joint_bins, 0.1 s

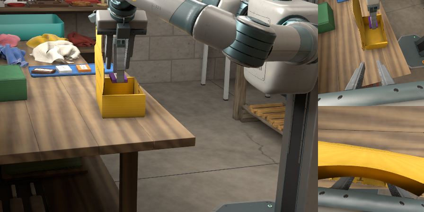R joints 112 21 -107 98 110 -80 73, 585 -53 102, -1 -1 -100, 0 -100 1, 85. L joints 101 49 -81 91 118 -87 -43, 625 221 208, 0 -47 -88, -100 0 0, 40. Torso joints 533. Base. Camera 816 1655 549, -20 -93 -30, -98 20 3

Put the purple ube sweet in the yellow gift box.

127 127 128 128 127 128 129 162 128 128 128 128 128 128 128 80 128 128 128 128
